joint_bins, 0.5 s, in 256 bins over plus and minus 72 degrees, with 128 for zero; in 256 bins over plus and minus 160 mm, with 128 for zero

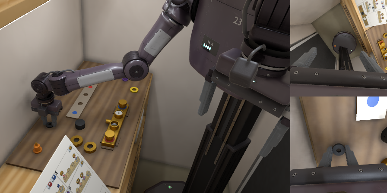R joints 26 8 25 50 18 -76 88, 522 -443 30, 0 0 -100, -75 66 0, 31. L joints 166 48 -132 126 -83 48 164, 354 229 532, 0 0 -100, 19 -98 0, 110. Torso joints 936. Base. Camera 669 379 809, -49 -62 -61, -83 54 11

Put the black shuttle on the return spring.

94 118 120 185 134 106 117 61 128 128 128 128 128 128 128 255 128 128 128 128
